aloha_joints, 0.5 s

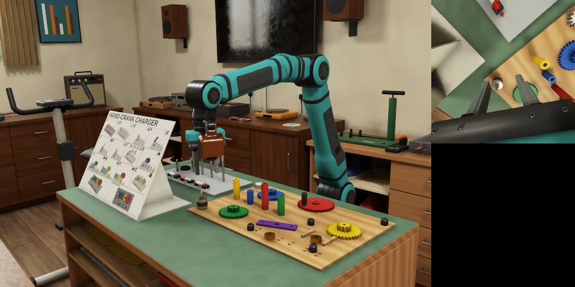R joints -7 16 82 0 81 -59, 815 98 114, 0 -1 -100, -92 40 0, 48. Camera 1467 1044 446, -57 -79 -22, -80 60 -4
[-0.130, 0.282, 1.439, -0.006, 1.420, -1.028, 0.44]

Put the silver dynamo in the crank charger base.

[-0.155, 0.357, 1.368, 0.001, 1.413, -0.952, 0.44]
